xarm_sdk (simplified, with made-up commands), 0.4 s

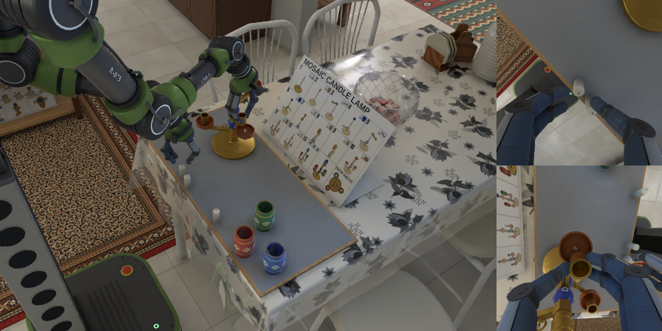R 575 -6 969, -11 -14 -98, -98 -17 14, 18, tips 0 -18 145, 12 18 146, -12 15 146. L 380 27 857, 1 0 -100, 70 -71 0, 29, tips 0 23 146, 12 -23 147, -12 -23 147. Base. Camera -29 -922 1892, 40 57 -72, 84 -54 3
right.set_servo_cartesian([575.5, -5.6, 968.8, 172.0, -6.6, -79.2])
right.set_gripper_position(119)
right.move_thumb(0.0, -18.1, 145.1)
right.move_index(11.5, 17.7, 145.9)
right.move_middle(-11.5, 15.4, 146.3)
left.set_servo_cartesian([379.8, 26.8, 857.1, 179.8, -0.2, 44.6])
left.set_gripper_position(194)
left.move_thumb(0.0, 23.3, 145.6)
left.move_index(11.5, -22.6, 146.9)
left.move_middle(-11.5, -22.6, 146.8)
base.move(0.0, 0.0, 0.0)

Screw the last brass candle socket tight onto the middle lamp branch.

right.set_servo_cartesian([578.0, -17.6, 964.2, 174.3, -5.2, -79.5])
right.set_gripper_position(17)
right.move_thumb(0.0, -6.1, 141.1)
right.move_index(11.5, 6.5, 142.0)
right.move_middle(-11.5, 5.8, 142.1)
left.set_servo_cartesian([379.9, 27.0, 857.1, 179.8, -0.2, 44.6])
left.set_gripper_position(196)
left.move_thumb(0.0, 23.1, 145.7)
left.move_index(11.5, -22.5, 147.0)
left.move_middle(-11.5, -22.0, 147.2)
